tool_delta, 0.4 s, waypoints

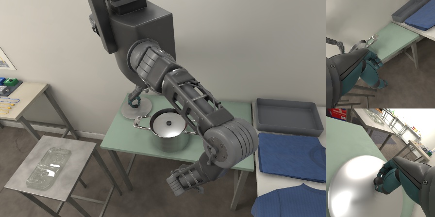R -338 1139 1182, 1 100 0, -95 1 -31, 23, tips 16 28 124, 24 67 125, 7 65 124, -10 43 56. L 15 954 451, 0 100 -2, -23 -2 -97, 47, tips 15 -16 124, 24 -78 125, 7 -78 125, -10 -41 66. Base. Camera 1171, -8 71 70, 99 11 0

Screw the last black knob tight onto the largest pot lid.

R500501501499501617485t503526491i498485495m500489496r500500500 L500500500500500500499t500500500i500499500m500500500r500500499 B500500500
